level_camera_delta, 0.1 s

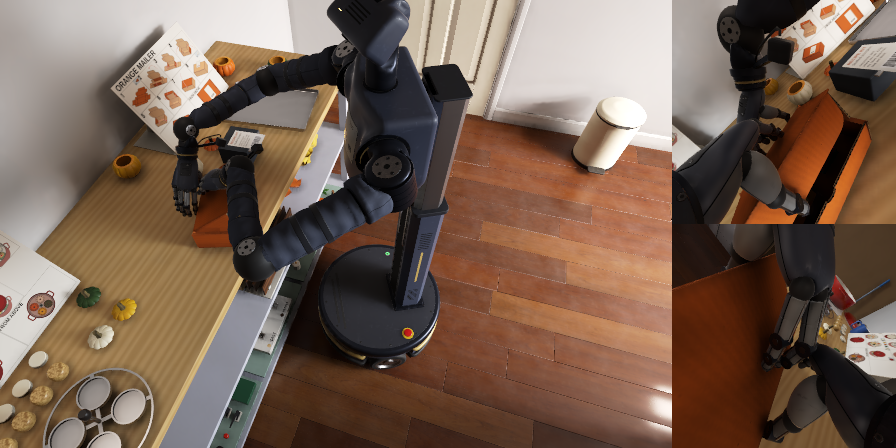R -475 1034 860, -9 100 0, -2 -1 -100, 95, tips 16 -8 122, 21 97 126, 3 107 125, -13 107 122, -28 105 102. L -374 990 839, -7 100 5, 87 9 -48, 96, tips 16 10 123, 21 -102 125, 4 -106 125, -12 -107 122, -28 -105 102. Base. Camera 1951, -3 81 59, 100 3 0

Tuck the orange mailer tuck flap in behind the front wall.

R501502501501499500497t502500500i501494502m500500500r500500500l500500500 L500513498498500497489t497497500i501508502m500500500l500500501 B500500500
